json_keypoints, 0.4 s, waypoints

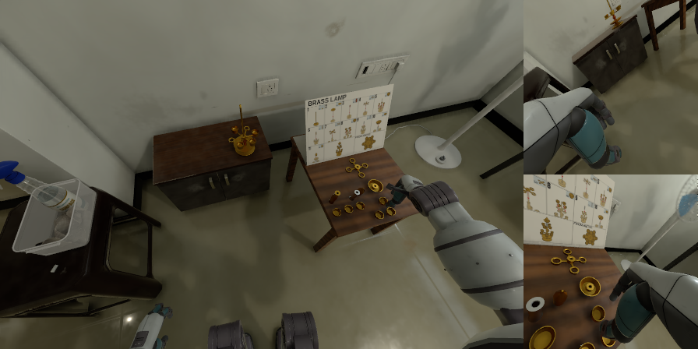R 523 -573 486, 1 0 -100, 73 -68 0, 28, tips 22 25 153, 22 91 155, 8 54 92. L 200 339 336, -1 0 -100, -100 0 1, 45, tips 21 -25 153, 30 -91 154, 6 -91 154. Base. Head -7 58. Camera 246 -8 1215, 52 -6 -85, -12 -99 0
{"right": {"points": [522.3, -573.9, 606.5, 505.7, -557.3, 486.4, 540.7, -589.6, 486.6], "thumb": [21.6, 24.6, 153.1], "index": [22.2, 91.2, 155.1], "middle": [8.4, 54.1, 92.5]}, "left": {"points": [201.2, 339.2, 456.3, 167.5, 339.2, 336.5, 233.0, 339.3, 336.0], "thumb": [21.3, -25.0, 152.7], "index": [29.8, -90.7, 154.5], "middle": [5.8, -91.2, 154.2]}, "base": [0.0, 0.0, 0.000], "head": [-0.122, 1.014]}

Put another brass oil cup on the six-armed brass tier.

{"right": {"points": [527.5, -568.9, 567.4, 510.8, -552.4, 447.3, 546.0, -584.9, 447.5], "thumb": [21.7, 24.4, 153.2], "index": [22.1, 91.1, 155.1], "middle": [8.0, 54.2, 91.8]}, "left": {"points": [201.3, 339.2, 456.2, 167.6, 339.2, 336.5, 233.2, 339.2, 336.0], "thumb": [21.4, -24.8, 152.8]}, "base": [0.1, 0.0, 0.000], "head": [-0.119, 1.014]}
